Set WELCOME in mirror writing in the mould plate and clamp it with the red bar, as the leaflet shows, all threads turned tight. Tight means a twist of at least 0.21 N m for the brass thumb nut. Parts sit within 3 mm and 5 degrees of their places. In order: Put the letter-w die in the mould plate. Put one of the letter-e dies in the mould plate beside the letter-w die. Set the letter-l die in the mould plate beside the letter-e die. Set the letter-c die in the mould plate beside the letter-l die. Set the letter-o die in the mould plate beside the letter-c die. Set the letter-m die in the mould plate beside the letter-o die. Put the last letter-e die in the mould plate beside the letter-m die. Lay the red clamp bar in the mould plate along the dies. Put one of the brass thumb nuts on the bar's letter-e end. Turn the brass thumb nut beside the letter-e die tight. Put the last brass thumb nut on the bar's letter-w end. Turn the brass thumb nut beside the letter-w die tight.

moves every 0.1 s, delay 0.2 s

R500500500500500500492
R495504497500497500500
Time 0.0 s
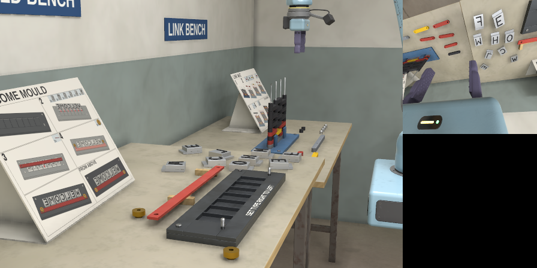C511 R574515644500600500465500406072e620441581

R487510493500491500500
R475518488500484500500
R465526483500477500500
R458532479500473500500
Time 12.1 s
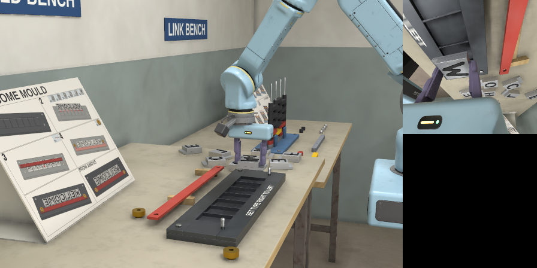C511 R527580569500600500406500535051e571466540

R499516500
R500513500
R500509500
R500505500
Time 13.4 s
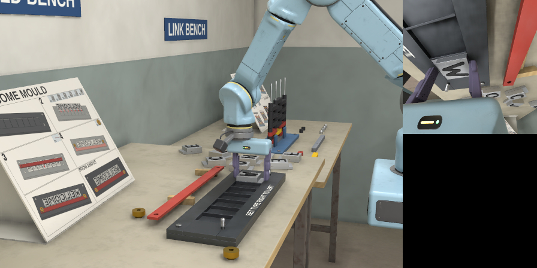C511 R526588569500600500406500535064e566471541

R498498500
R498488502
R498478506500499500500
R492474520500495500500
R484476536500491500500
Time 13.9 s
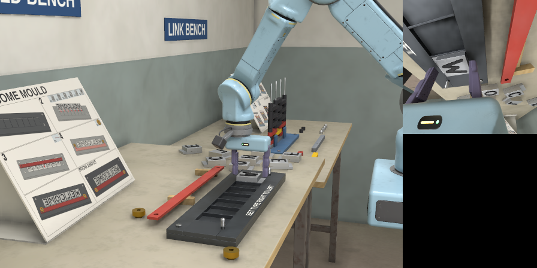C511 R525584569500600500406500535064e567470541

R479483550500488500500
R478491554500486500500
R477498555500486500500
R476500556500486500500
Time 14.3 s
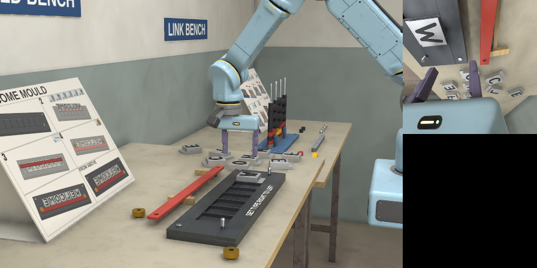C511 R519575586500600500402500521064e568467550

R477501555500486500500
R477501555501486501500
R477501554501486501500
R476501556500486500500
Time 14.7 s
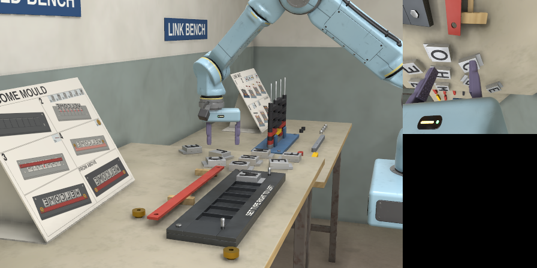C511 R508575613500600500400500496064e560476572

R476501556500486500500
R477501554500486501500
R479502549500487501500
R480504547500488501500
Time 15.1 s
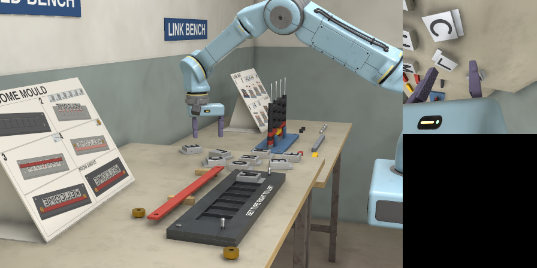C511 R499576634501600500402501478064e556486586

R483506540501490501500
R486509533501492500500
R490511521500494500500
R495510510
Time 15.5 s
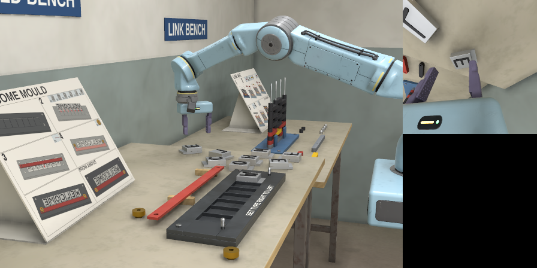C511 R492578654500600500408500462064e553503602

R498505501
hold
hold
hold
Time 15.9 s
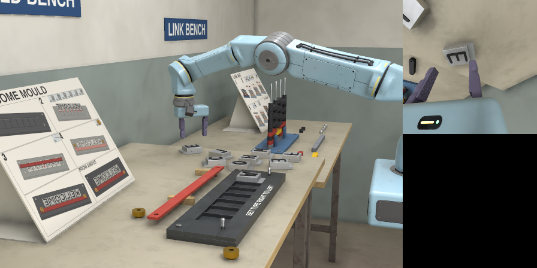C511 R490581658500600500409500458064e553513608

hold
R500501500
R500506501500502500500
R499513502500504500500
R499516503500504500500
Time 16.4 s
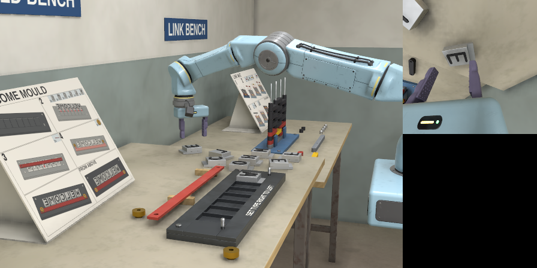C511 R490581658500600500409500458064e553513608

R500516502
R500514501
R500513500
R500508500
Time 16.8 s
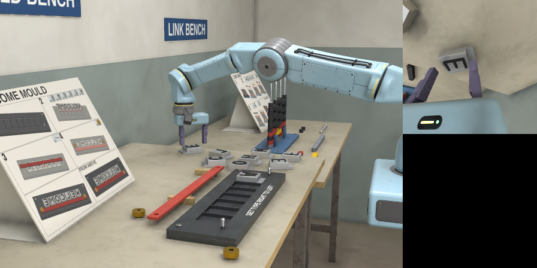C511 R490589658500600500407500462064e552518609

hold
hold
R500499500500500500477
hold
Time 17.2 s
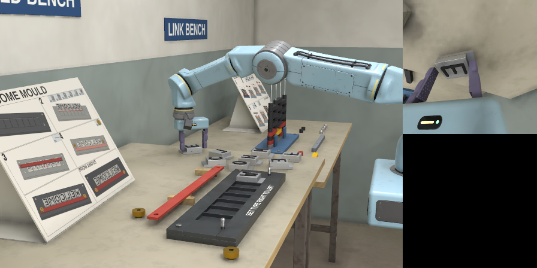C511 R490591658500600500407500462064e552519609

R500500500
hold
R499498500
R500488499
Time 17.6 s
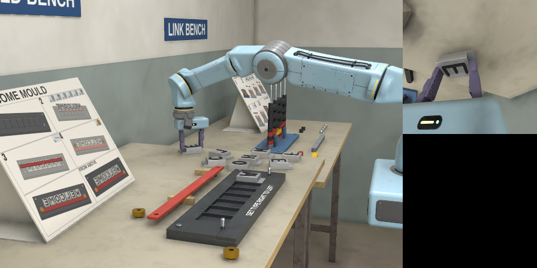C511 R490591658500600500407500462051e552519609

R502476496500498500500
R507470485500490500500
R511470473500482500500
R515474463500477500500
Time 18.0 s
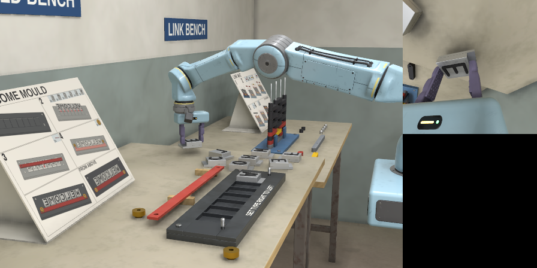C511 R490584657500600500408500460051e552515609

R519485459501473500500
R521492453500469500500
R524495447500466499500
R525498443501463499500
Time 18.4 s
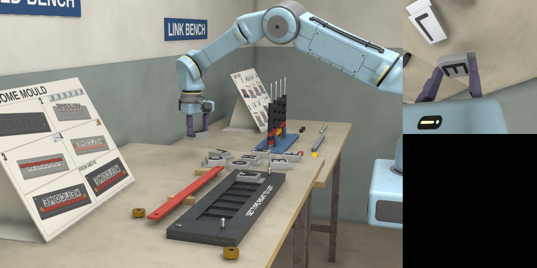C511 R497576641499600500429499429051e556493598

R525499442500462500500
R526499442500462500500e518470477
R526499442500462499500
R526500441500461499500
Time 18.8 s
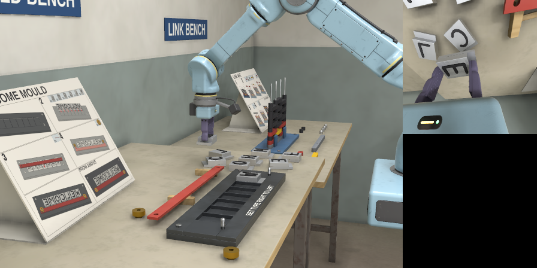C511 R509575613499600500485500401051e566472585

R526499443500462500500
R527499441500462500500
R526499441500462500500
R525500442500462500500
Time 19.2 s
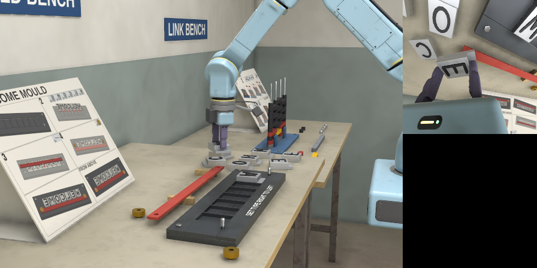C511 R518575590500600500537500407051e572465579

R525501444500463500500
R524503446500464500500
R520506456500471500500
R514508469500480500500
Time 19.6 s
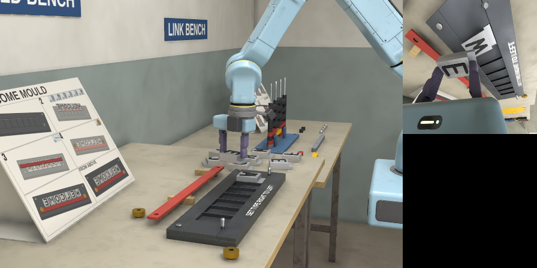C511 R529575565500600500581500442051e577459570

R507509483500489500500
R502508494
R500505500
R500501500
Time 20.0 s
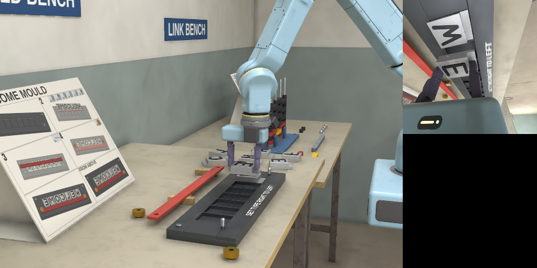C511 R534579553500600500594500465051e577458564

hold
hold
hold
R501506501500499500500
R501513501
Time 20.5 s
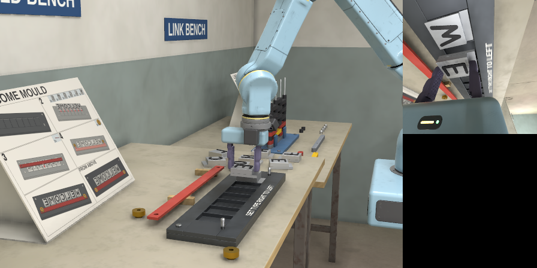C511 R534579553500600500594500465051e576459564

R501515500
R501513500
R500511500
R499508500
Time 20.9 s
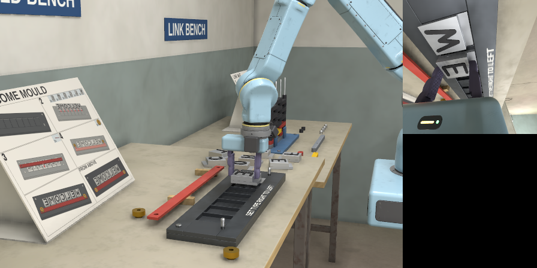C511 R534585553500600500594500466051e572462564

R500505500
hold
hold
R500500500
hold
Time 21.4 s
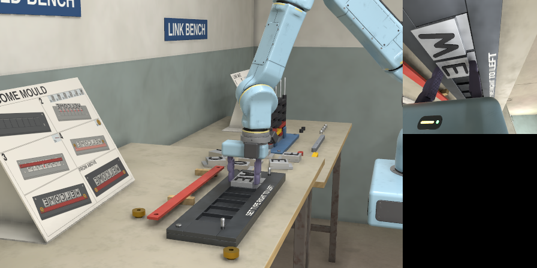C511 R534587553500600500594500466051e571464563

hold
hold
R500500500500500500513
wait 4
R501500500
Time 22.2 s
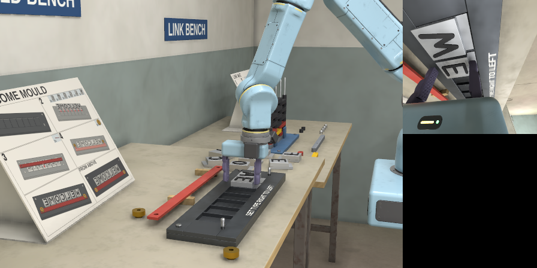C511 R534587553500600500594500466064e571464563

R502496500
R501485502
R499476511500501500500
R495474530500504500500
R492479547500506500500
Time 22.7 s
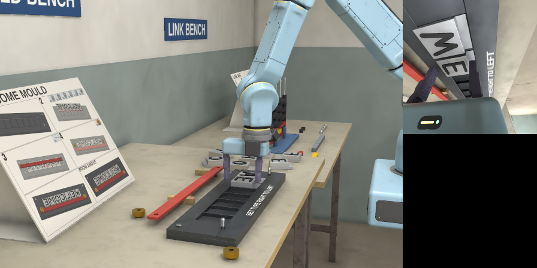C511 R535585553500600500594500466064e573462564

R491487557500507500500
R491494559500507500500
R490499560500507500500
R490500562500507500500
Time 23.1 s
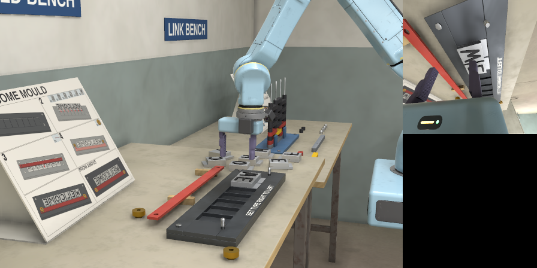C511 R532576571500600500591500459064e579458575

R490500560500507500500
R490501560500507500500
R491501561500507500500
R491501560500507500500
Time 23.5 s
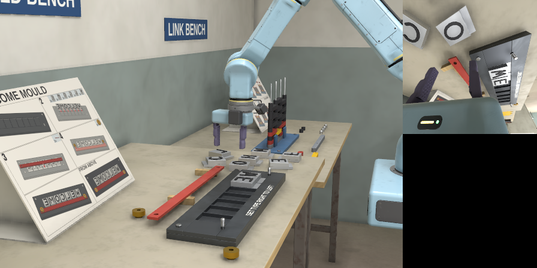C511 R528575598500600500586500449064e580461590

R491502560501507500500
R491505556501507500500
R492508545500506500500
R495510531500504500500
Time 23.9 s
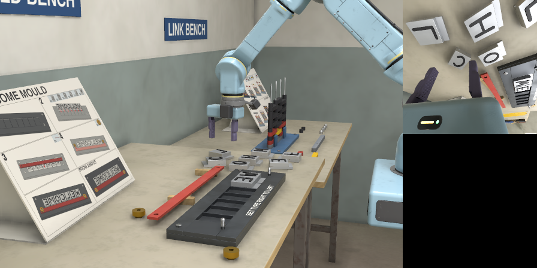C511 R525576624500600500580500440064e579468603

R497510515
R499507504
R500503500
hold
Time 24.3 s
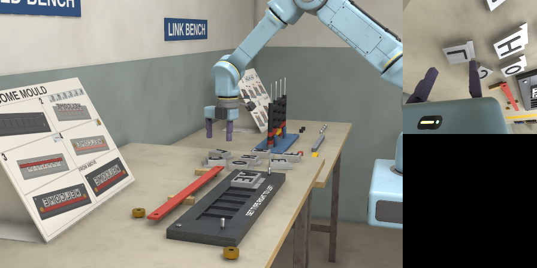C511 R523580639500600500576499435064e577475611

hold
hold
hold
R500507499500502500500
R500514498500503500500
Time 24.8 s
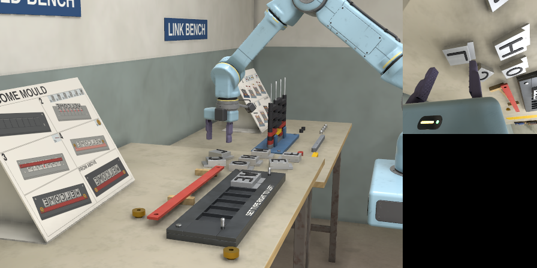C511 R523581639500600500576500435064e577475611

R499517499500502500500
R499515500
R500514500
R500513499
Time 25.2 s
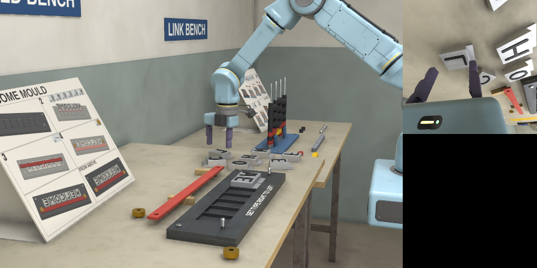C511 R523585638500600500574500433064e575478612

R500508499
hold
hold
hold
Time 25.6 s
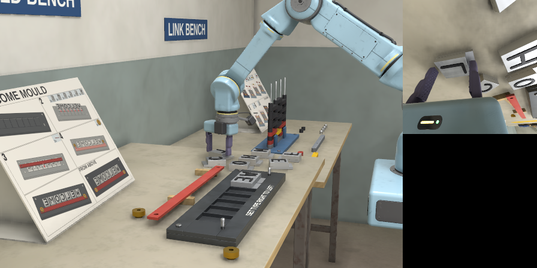C511 R523591638500600500574500433064e573481613

R500500500500500500477
hold
hold
hold
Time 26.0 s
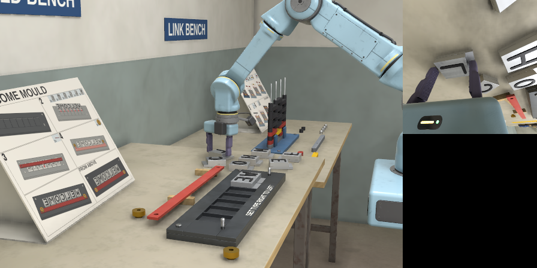C511 R523591638500600500574500433054e573481613

hold
hold
R500494500
R500483499
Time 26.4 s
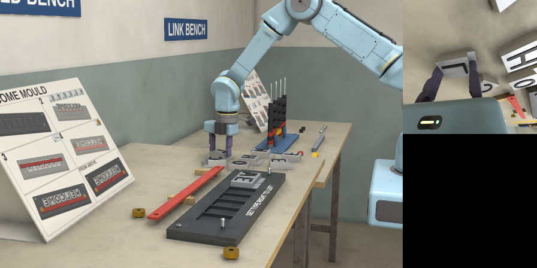C511 R523591638500600500574500433051e573481613

R501472489500499500500
R503466473500497500500
R504469456500495500500
R505480446500494500500
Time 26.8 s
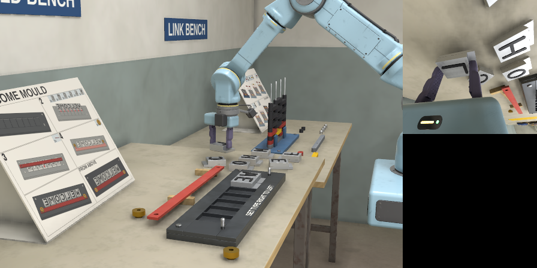C511 R523582635500600500575500434051e576476611

R506491441500493500500
R506497439500493500500
R506499439500493500500
R505499440500493500500
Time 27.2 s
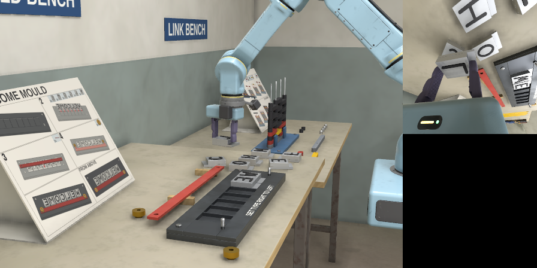C511 R525575611500600500581500441051e579465598

R506499438500493500500
R506499439500493500500e498492465
R506499440499493500500
R505499439500493500500
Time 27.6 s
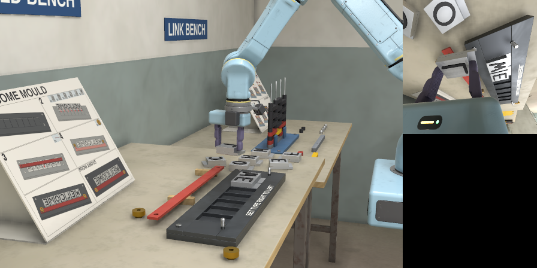C511 R527575581500600500587500451051e578460580

R506501438500493500500
R506502439500493500500
R505504446500494500500
R504507457500496500500
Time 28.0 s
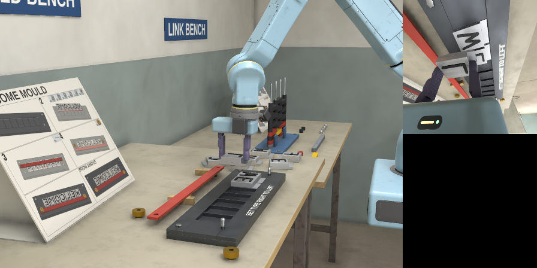C511 R529575558500600500591500460051e577459570

R502509473499497500500
R501509488
R500506497
hold
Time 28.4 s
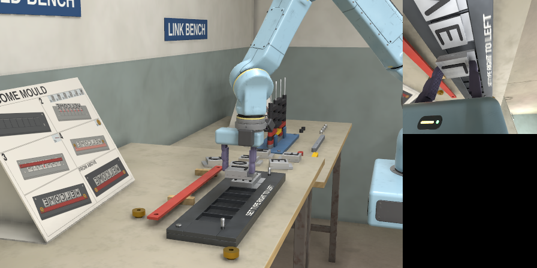C511 R530578542500600500594500465051e575460559

hold
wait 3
R500507501
R500513501500499500500
R500515500
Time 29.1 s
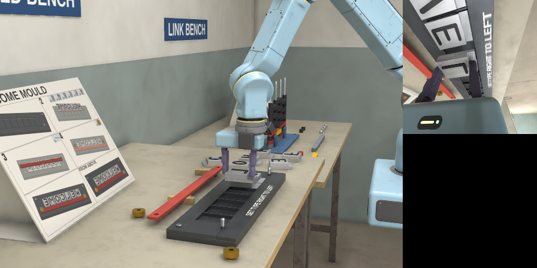C511 R530579542500600500594500465051e573461559

R500513500
R500511500
R500509500
R500505500
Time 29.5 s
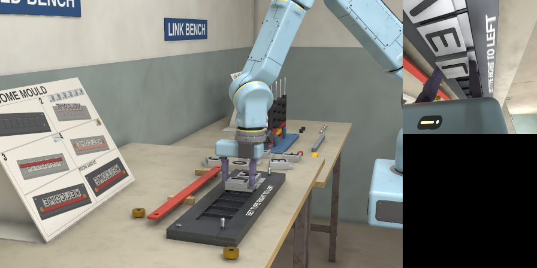C511 R530586542500600499594500466051e569465558

hold
hold
R500500500
hold
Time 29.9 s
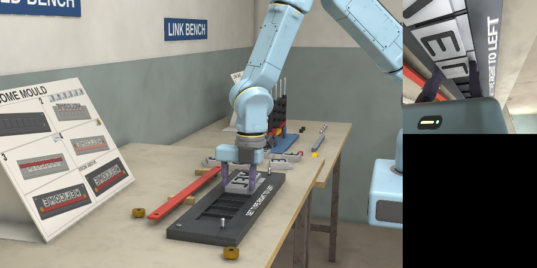C511 R530588542500600499594500466051e568466557

hold
hold
R500500500500500500513
hold
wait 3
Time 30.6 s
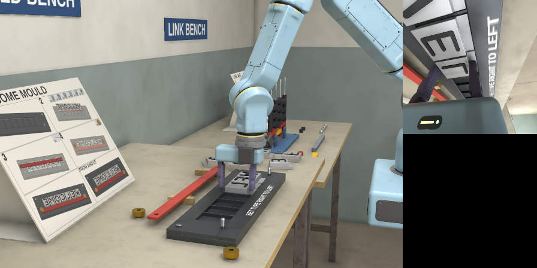C511 R530588542500600499594500466064e568466557

R501500500
R501496500
R501487501
R499478509500498500500
R497474527501495500500
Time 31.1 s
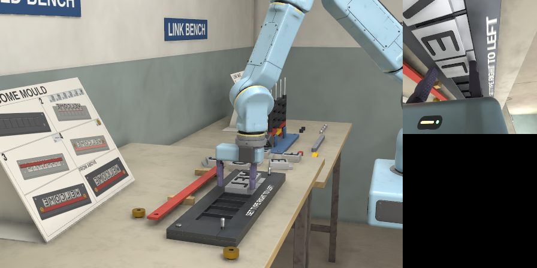C511 R530586542500600499594500466064e569465557

R494477544501492500500
R492485553500491500500
R492493557500490500500
R492498559500489500500
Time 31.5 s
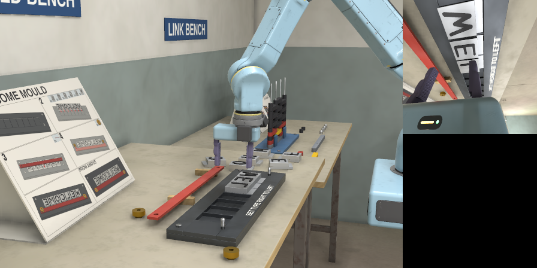C511 R529576555500600500597500474064e575460566

R492500558500489500500
R491501558500489500500
R492501558500490500500
R492501559500490500500
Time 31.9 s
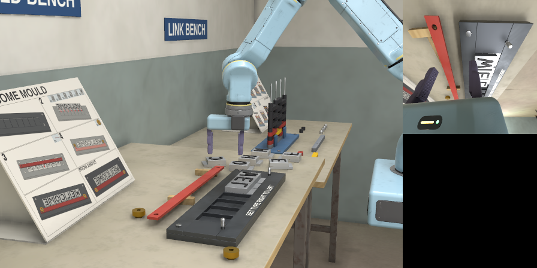C511 R525575583500600500600500493064e578462587

R492501557500489500500
R492503557500489500500
R493505553500490500500
R494508540500493500500
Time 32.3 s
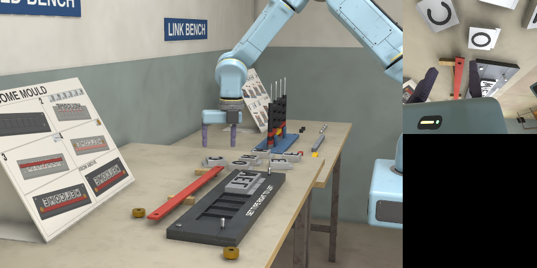C511 R522576606500600500600500507064e579465599

R496510527501495500500
R498509513
R499506504
R500503500500500500500
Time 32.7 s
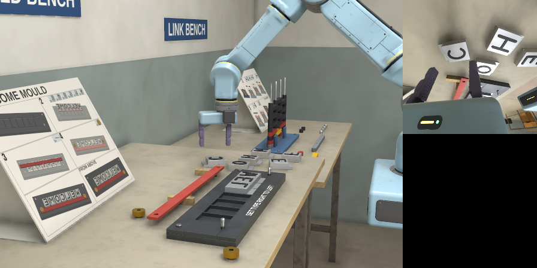C511 R521579621500600500599500517064e579472610

hold
hold
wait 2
R500508499500501500500
R499515499500502500500
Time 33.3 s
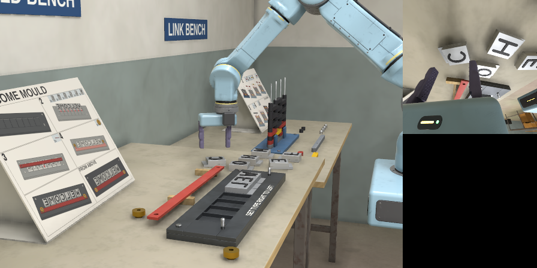C511 R521581622500600500599500517064e579473611

R499518499500502500500
R500515500500502500500
R501514500
R500513500
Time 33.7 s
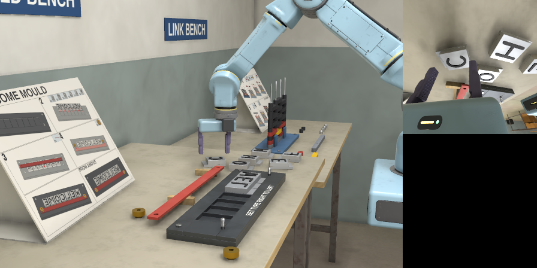C511 R520586621500600500599500515064e576476611

R500509500
hold
hold
R500499500500500500477
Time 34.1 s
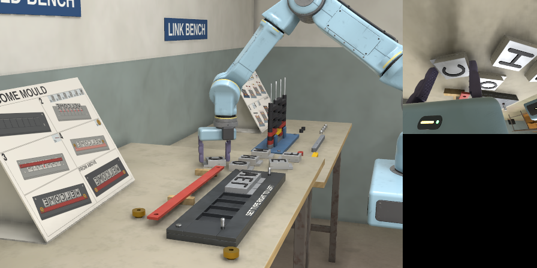C511 R520591621500600500599500513064e574479612

hold
hold
hold
hold
